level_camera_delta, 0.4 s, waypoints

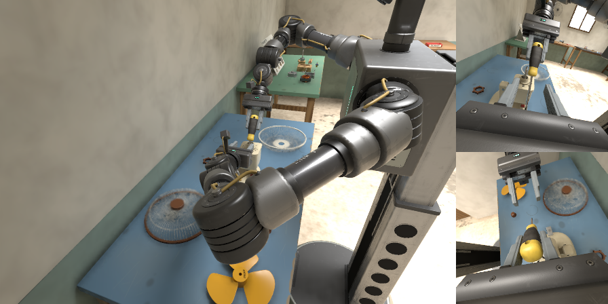R 82 446 862, -23 75 -62, -93 1 36, 33. L 39 467 753, 36 18 92, 93 0 -36, 50. Base. Camera 728, -2 55 84, 100 3 0

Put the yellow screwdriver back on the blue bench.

R500500501500500500487 L530514575500500500500 B500500500
